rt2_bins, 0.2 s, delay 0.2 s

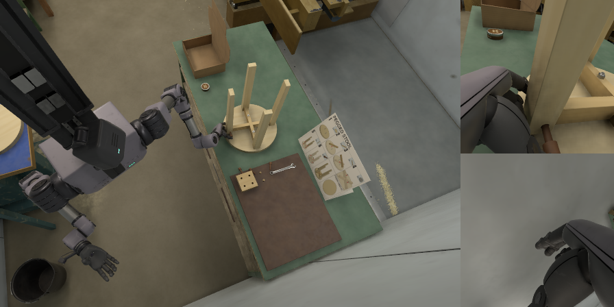R 310 -285 1244, 53 17 83, 81 18 -56, 96, tips 15 -12 123, 26 105 124, 5 106 125, -16 106 122, -40 102 103. L 75 640 908, 34 62 -71, 91 -42 7, 50, tips 14 -1 124, 24 -90 125, 5 -43 74, -11 -40 66, -27 -38 59. Base. Camera 621 47 2409, -26 30 -92, 67 74 5

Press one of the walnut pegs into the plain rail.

0 128 128 128 128 128 128 0 128 128 128 128 128 128 128 128 128 128 128 128 128 128 128 127 128 128 128 128 128 255 129 113 124 127 142 123 128 128 127 128 128 127 128 128 127 128 128 128
